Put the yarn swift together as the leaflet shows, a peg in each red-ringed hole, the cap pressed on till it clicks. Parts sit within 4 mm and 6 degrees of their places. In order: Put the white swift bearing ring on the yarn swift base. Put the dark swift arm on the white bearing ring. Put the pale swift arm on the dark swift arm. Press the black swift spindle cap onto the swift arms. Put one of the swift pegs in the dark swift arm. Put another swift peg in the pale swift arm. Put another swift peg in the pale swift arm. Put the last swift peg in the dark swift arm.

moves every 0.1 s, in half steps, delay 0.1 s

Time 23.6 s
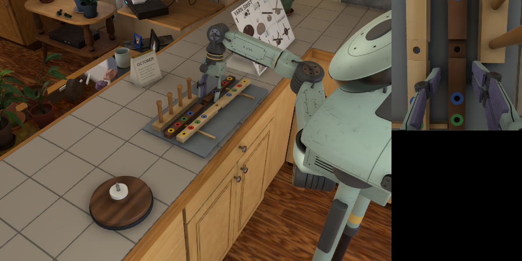C540 R506708549485597479418500557055e588669513

R498500500500500500460
R500500500500500500460
R502500500500500500460
R500500500500500500465
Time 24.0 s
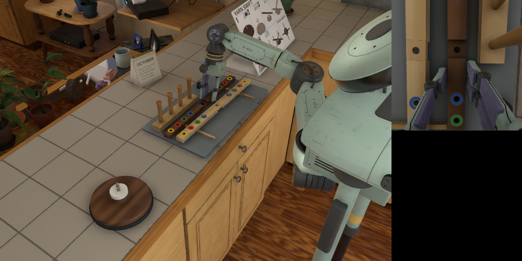C540 R506708549485597479418500557030e588669513

hold
hold
hold
hold
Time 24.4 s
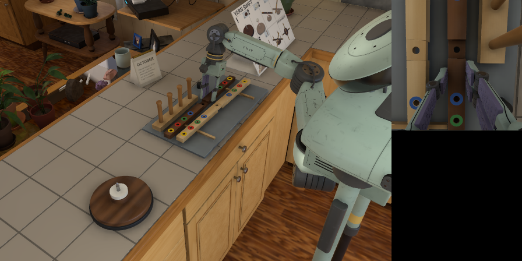C540 R506708549485597479418500557029e588669513

hold
hold
R500482500
R498464498
R494446489
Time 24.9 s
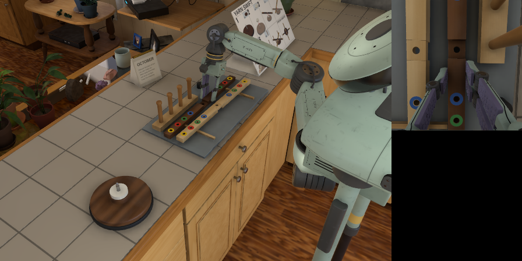C540 R506707549486597479418500557029e588669513

R486438477
R469436454
R455438431
R447450418
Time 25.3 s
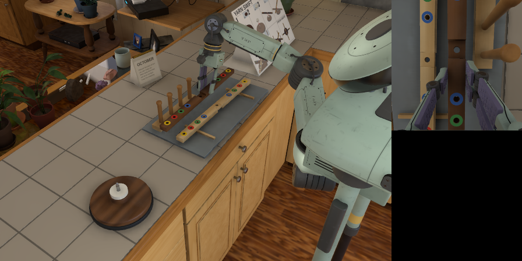C540 R503695544485597479418500557029e585662512

R443460411
R441472408
R441480406
R439486406e469480493
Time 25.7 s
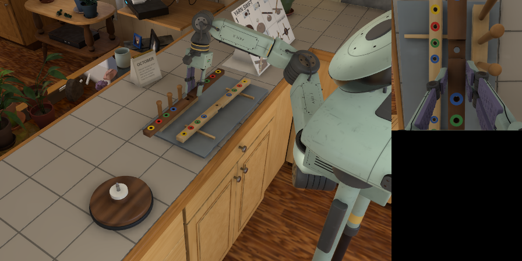C540 R491687526486597480418500557029e580657510

R437492406
R438496404
R438496402
R440496404
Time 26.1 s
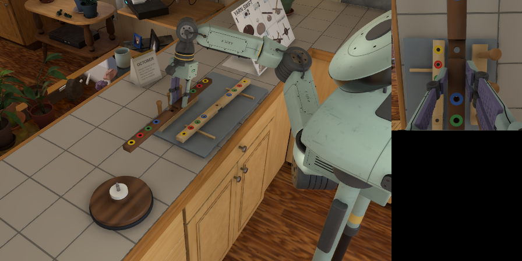C540 R478685506486597479418500557029e572653509

R440498404e443500492
R438498404e434510493
R439498406e431506488
R439496406e430498480
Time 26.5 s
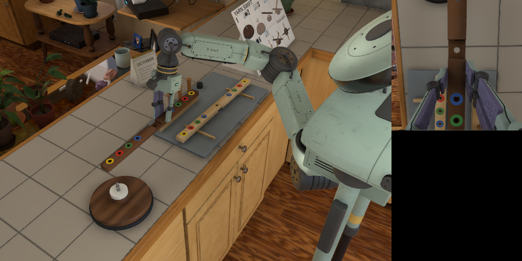C540 R465684485486597479418500557029e560652507

R439494406e425508479
R438494404e419510474
R438494404
R440492404
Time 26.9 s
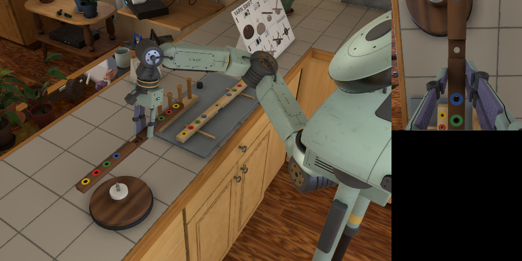C540 R452684465486597479418500557029e543653502

R440490404
R446492413e426512457
R454496425e436520462
R475506443
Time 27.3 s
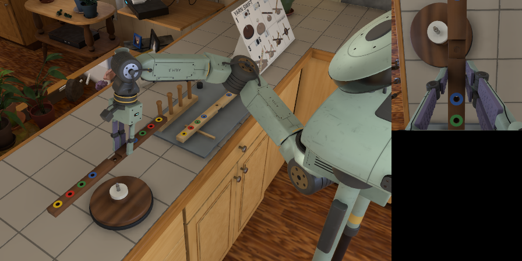C540 R440682445486597479418500557029e527652492

R497514459
R508514477
R508508491
hold
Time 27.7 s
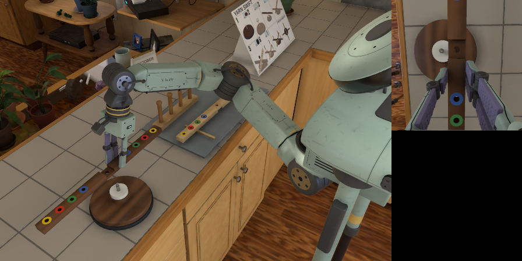C540 R437684436485597479418500557029e522654488

R502500498
hold
hold
hold
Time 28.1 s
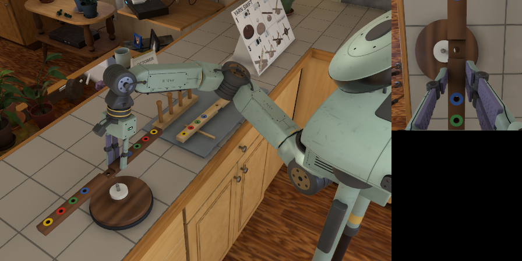C540 R438685436486597479418500557029e522654489

R512498492
R525500482
R530504479500502502500
R527508482
R516514491
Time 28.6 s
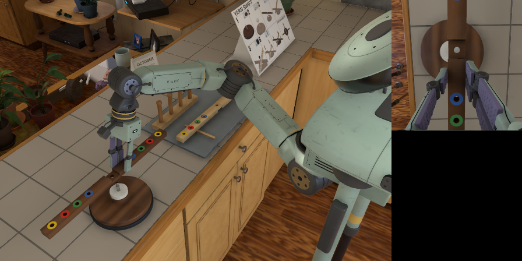C540 R442685432485597479418499557029e524653490

R505518495
R500522498
R500522500
R502516500
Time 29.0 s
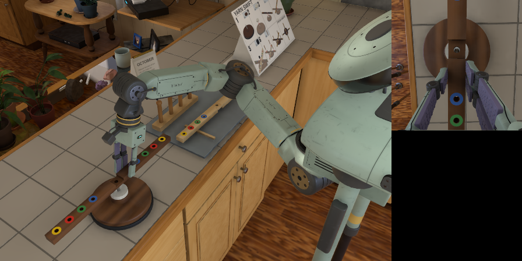C540 R444689431485597479418500558029e525655492

R500510500
hold
R500502500
hold
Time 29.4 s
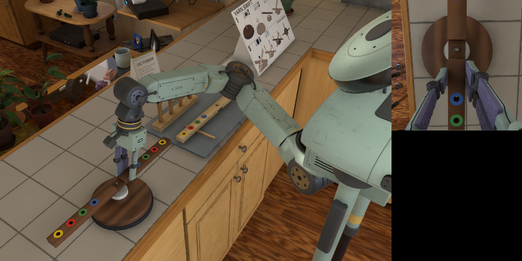C540 R444692431485597479418500558029e525656493

hold
R500508502
R500518500
R500518500
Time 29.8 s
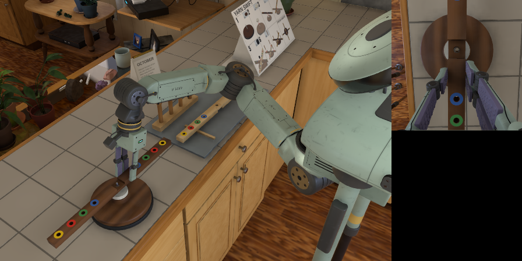C540 R444693431485597479418500558029e525656493

R500510500
R500504500
hold
hold
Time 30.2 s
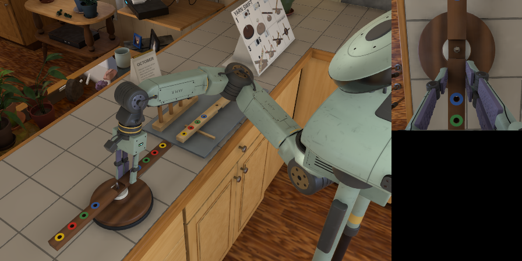C540 R444695431485597479418500558029e525658493

hold
R500500500500500500514
hold
hold
hold
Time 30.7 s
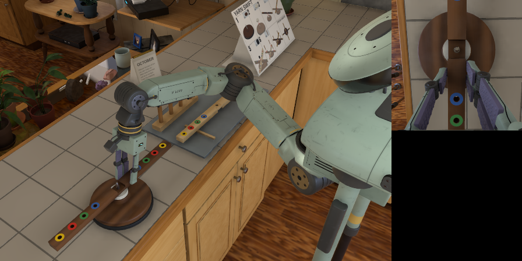C540 R444695431485597479418500558036e525658493

hold
hold
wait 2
R502484500
R502466500
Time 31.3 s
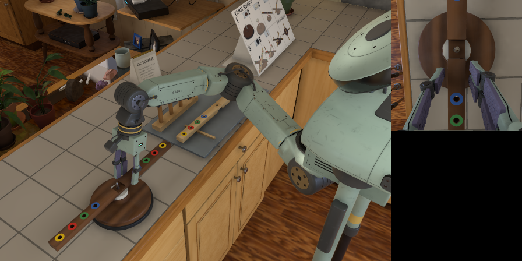C540 R444695431485597479418500558043e525658493

R503454505500504500500
R505454509500510500500
R514472523500522500500e519490509
R522492534500534500500e528512525
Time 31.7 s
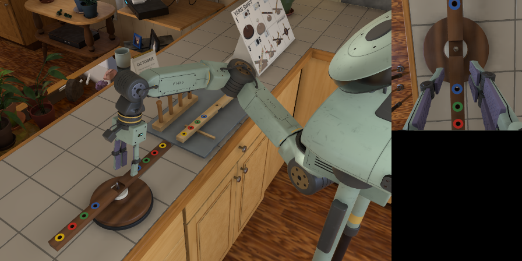C540 R445686433484597480421500562043e527654492

R531504546498544500500e543512534
R533506553498550500500e555498532
R539506558500554500500e561496533
R539504558500554500500e551512531
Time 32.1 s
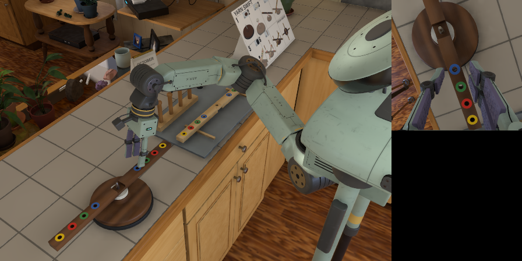C540 R451687443478596486446500584043e535655498

R540504560500554500500e554512530
R540506562500554500513
R544504564500554502500
R545504567500556502500
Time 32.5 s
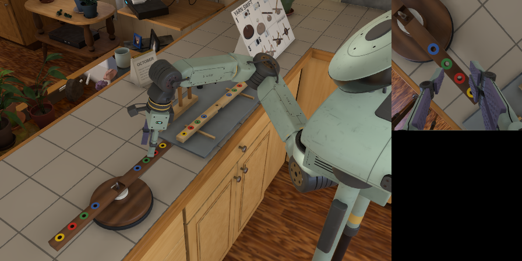C540 R460688455473596495483500599047e547656504

R545504569500554500500
R546504571500554498500e554504514
R550502574500554500500e552520517
R550502576500554500500e555510512
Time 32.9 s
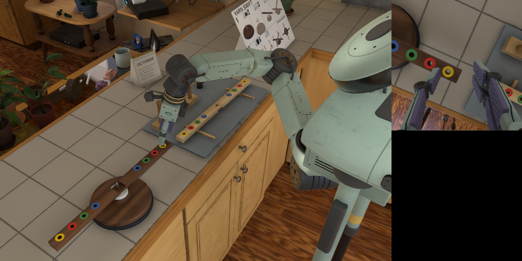C540 R471688472472596507527500596056e564655509

R551500578500554500500e560494502
R554500576502554500500e563488499
R554500576502554500500
R552500576502554500500
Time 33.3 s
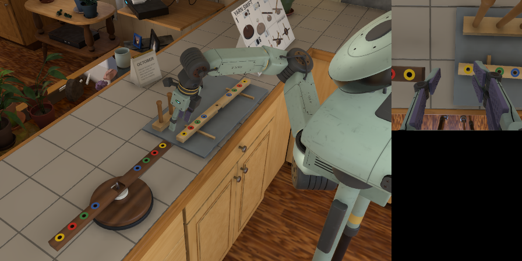C540 R482688488477596518563501578056e578654509

R550502574500554498500
R547502569500554498500
R542502562502554500500
R541504558502556500500
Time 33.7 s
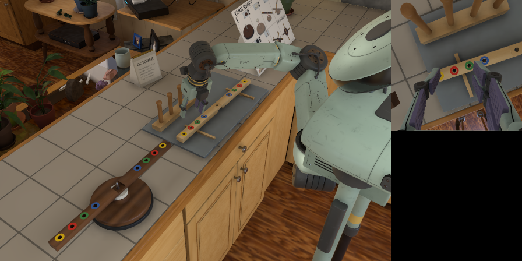C540 R492689503486596526588501547056e587651507

R538504551502554500500
R533504546502554500500
R529506542502554498500
R528506537502554498500e497486493
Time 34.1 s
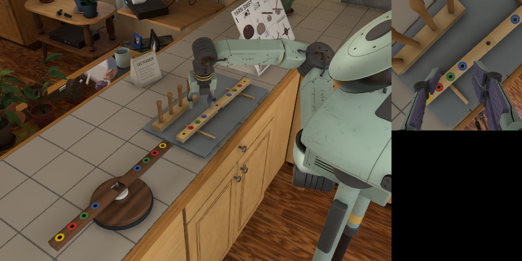C540 R499690512495595530599501514056e590648505

R525508533502554500500
R521508528502554500500
R518508525502554498500
R515508521500554498500
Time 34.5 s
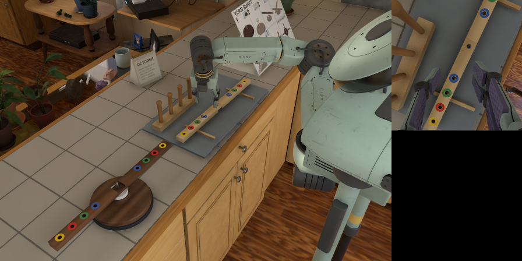C540 R504691519508595530597500475056e589645504

R511510516500550500500e481502503
R510514512502540500500e485526516
R508524510502528498500e489532518
R503532505500516498500
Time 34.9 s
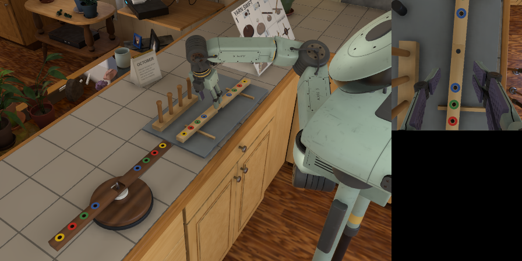C540 R506694522518595527583500444056e585646504

R502526502500506500500
R500514500
R500506500
R500502500500500500500
